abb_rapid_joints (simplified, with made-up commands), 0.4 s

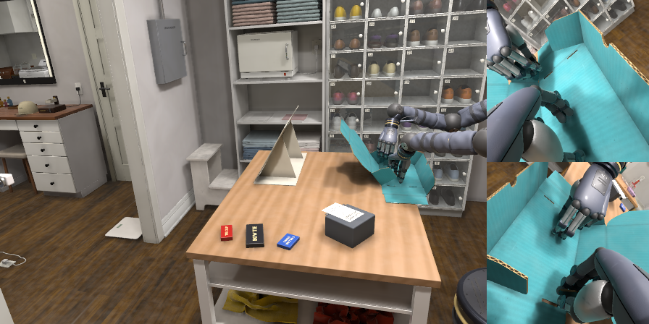R joints 52 24 -36 76 71 -83 -55, 610 -122 887, 11 -2 -99, 13 99 0, 0, tips 14 39 124, 22 51 125, 4 52 124, -12 53 122, -27 54 110. L joints 83 31 -100 83 105 -41 -41, 571 41 858, 11 0 -99, -14 99 -1, 49, tips 15 -15 124, 23 -80 125, 7 -77 125, -10 -41 61, -22 -40 55. Torso joints 670. Base. Camera 725 1599 1523, 31 -88 -36, -95 -30 -7
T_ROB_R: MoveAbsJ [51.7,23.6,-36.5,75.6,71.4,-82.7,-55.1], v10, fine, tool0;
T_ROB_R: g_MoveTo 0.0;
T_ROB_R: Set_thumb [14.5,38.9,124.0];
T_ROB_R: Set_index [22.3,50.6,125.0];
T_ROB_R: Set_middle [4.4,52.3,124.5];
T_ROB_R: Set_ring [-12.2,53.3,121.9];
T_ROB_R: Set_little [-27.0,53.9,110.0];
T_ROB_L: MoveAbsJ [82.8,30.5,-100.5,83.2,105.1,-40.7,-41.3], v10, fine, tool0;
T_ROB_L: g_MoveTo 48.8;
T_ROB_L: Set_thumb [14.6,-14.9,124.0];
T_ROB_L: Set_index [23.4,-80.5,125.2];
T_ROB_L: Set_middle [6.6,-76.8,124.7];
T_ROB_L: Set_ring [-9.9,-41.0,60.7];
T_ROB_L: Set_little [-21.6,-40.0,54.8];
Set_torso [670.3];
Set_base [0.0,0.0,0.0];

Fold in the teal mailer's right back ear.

T_ROB_R: MoveAbsJ [44.6,26.1,-38.7,88.4,57.9,-72.7,-36.7], v150, fine, tool0;
T_ROB_R: Set_thumb [20.6,65.9,112.0];
T_ROB_R: Set_index [19.8,36.1,117.7];
T_ROB_R: Set_middle [4.7,45.8,121.4];
T_ROB_R: Set_ring [-12.2,49.4,119.9];
T_ROB_R: Set_little [-24.8,49.8,108.8];
T_ROB_L: MoveAbsJ [81.4,29.8,-101.0,81.6,105.0,-40.6,-42.7], v30, fine, tool0;
T_ROB_L: g_MoveTo 33.7;
T_ROB_L: Set_thumb [14.7,-18.7,124.0];
T_ROB_L: Set_index [23.9,-77.7,125.5];
T_ROB_L: Set_middle [6.5,-76.9,124.6];
T_ROB_L: Set_ring [-10.5,-41.5,61.2];
T_ROB_L: Set_little [-21.2,-40.0,54.7];
Set_torso [668.2];
